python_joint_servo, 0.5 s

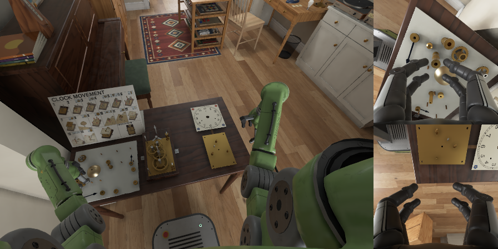R joints 30 -15 65 63 63 -152 33, 432 -398 208, 0 0 -100, 100 0 0, 69, tips 18 -43 147, 18 42 147, -18 42 147, -18 -42 146. L joints 33 -6 47 53 37 -113 -146, 435 432 64, 0 0 -100, 86 51 0, 28, tips 19 22 146, 18 -22 146, -18 -22 147, -18 22 146. Torso joints 803. Base. Camera 103 -15 858, 55 -12 -82, -21 -98 0
right.servo_j([0.520, -0.255, 1.141, 1.108, 1.105, -2.648, 0.583])
right.gripper.move(0.069)
right.move_thumb(0.018, -0.043, 0.147)
right.move_index(0.018, 0.042, 0.147)
right.move_middle(-0.018, 0.042, 0.147)
right.move_ring(-0.018, -0.042, 0.146)
left.servo_j([0.585, -0.111, 0.812, 0.919, 0.651, -1.981, -2.540])
left.gripper.move(0.028)
left.move_thumb(0.019, 0.022, 0.146)
left.move_index(0.018, -0.022, 0.146)
left.move_middle(-0.018, -0.022, 0.147)
left.move_ring(-0.018, 0.022, 0.146)
torso.move(0.803)
base.move(0.000, 0.000, 0.000)

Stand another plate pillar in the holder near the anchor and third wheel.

right.gripper.move(0.070)
right.move_thumb(0.018, -0.043, 0.146)
right.move_index(0.018, 0.043, 0.147)
right.move_middle(-0.018, 0.043, 0.147)
right.move_ring(-0.018, -0.043, 0.146)
left.gripper.move(0.013)
left.move_thumb(0.019, 0.014, 0.146)
left.move_index(0.018, -0.015, 0.146)
left.move_middle(-0.018, -0.010, 0.147)
left.move_ring(-0.018, 0.012, 0.147)
